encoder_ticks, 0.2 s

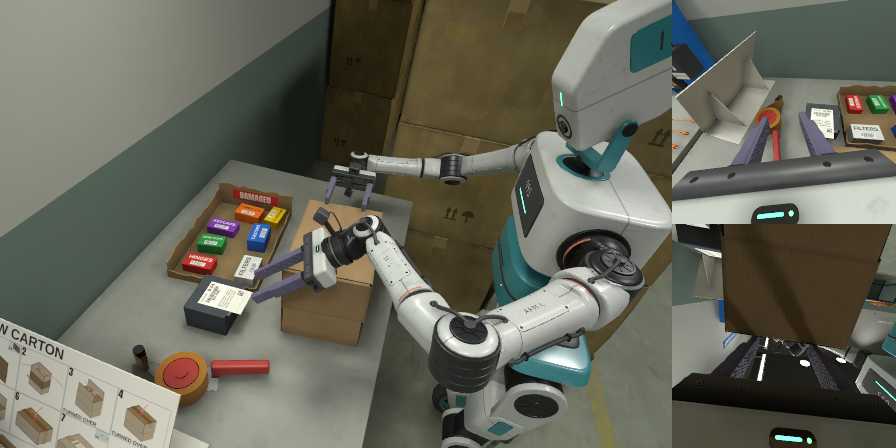R joints 45 29 -35 53 138 -86 -94, 542 -103 245, -4 100 7, -100 -4 0, 90. L joints 89 45 -98 106 31 -76 -91, 647 261 252, 79 25 -56, 29 -96 -1, 55. Torso joints 398. Base. Camera 420 826 911, 12 -77 -62, -97 -23 10
2561,2379,1645,2656,3621,1069,980,90,3064,2559,938,3249,2401,1181,1013,55,398,0,0,2048

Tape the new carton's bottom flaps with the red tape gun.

2561,2377,1634,2646,3600,1068,968,90,3006,2597,915,3185,2291,1280,1051,55,398,0,0,2048
